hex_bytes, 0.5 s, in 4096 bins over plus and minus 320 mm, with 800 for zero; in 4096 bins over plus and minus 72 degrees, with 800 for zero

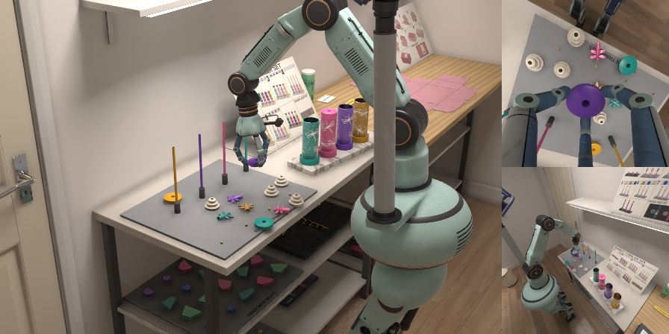R 13 898 1878, 15 98 -12, -66 1 -75, 51, tips 0 -33 146, 30 17 146, -28 17 146. Base. Camera 1057, 0 44 90, 100 0 0

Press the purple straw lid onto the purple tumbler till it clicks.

7D94897427DD81F9D2BF3800800800800800800800800800800800800
